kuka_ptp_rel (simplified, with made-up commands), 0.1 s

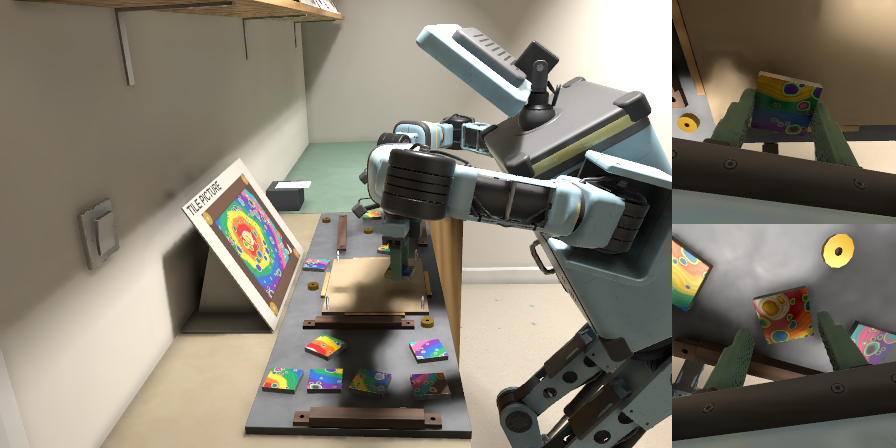R joints 117 69 -85 126 90 -93 25, 408 -314 57, 0 -1 -100, 52 -85 1, 63. L joints 137 23 -103 117 -79 77 78, 400 51 76, 1 0 -100, -24 -97 0, 54. Torso joints 375. Base. Camera 410 1130 558, 11 -94 -33, -99 -9 -5

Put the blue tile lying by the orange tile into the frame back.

R: PTP_REL {A1 0.01, A2 -0.03, A3 0.00, A4 0.02, A5 0.00, A6 -0.02, A7 0.05}
L: PTP_REL {A1 -0.45, A2 -0.64, A3 -0.32, A4 -0.21, A5 -0.45, A6 -0.62, A7 3.90}
L: GRIP(43.9)
